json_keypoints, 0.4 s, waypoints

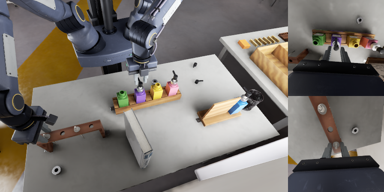R 506 -427 129, 0 0 -100, 92 -39 0, 28. L 447 -17 179, 0 0 -100, 17 99 0, 29. Base. Camera 826 -215 693, -48 28 -83, 44 90 5
{"right": {"points": [505.5, -426.9, 248.9, 483.5, -417.4, 128.9, 527.6, -436.2, 128.9]}, "left": {"points": [447.0, -16.6, 298.6, 451.1, 7.6, 178.6, 442.9, -41.1, 178.7]}, "base": [0.0, 0.0, 0.000]}

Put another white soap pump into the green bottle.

{"right": {"points": [505.5, -426.8, 249.1, 493.7, -421.7, 129.1, 517.6, -431.9, 129.1]}, "left": {"points": [447.0, -16.3, 298.9, 451.1, 7.7, 178.9, 442.9, -41.0, 179.0]}, "base": [0.0, 0.1, 0.000]}
